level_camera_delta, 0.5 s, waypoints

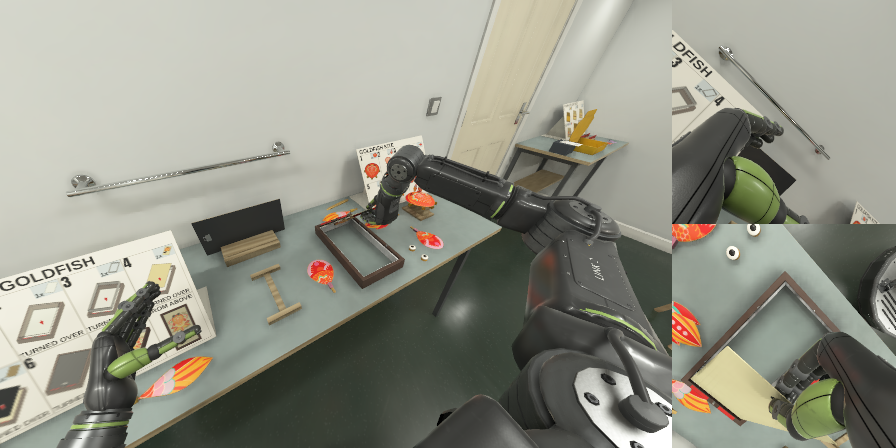R 106 379 573, -49 52 70, 37 85 -37, 0, tips 15 39 123, 19 51 125, 4 50 125, -12 47 121, -27 49 109. L -284 348 217, 55 -10 83, 81 29 -51, 96, tips 15 12 123, 21 -106 124, 4 -106 125, -13 -107 122, -28 -104 102. Base. Camera 603, 0 60 80, 100 0 0

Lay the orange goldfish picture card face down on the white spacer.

R500500500500500500536t500479501i500524500m500523501r500523501l499524500 L500500500500500500500 B500500500
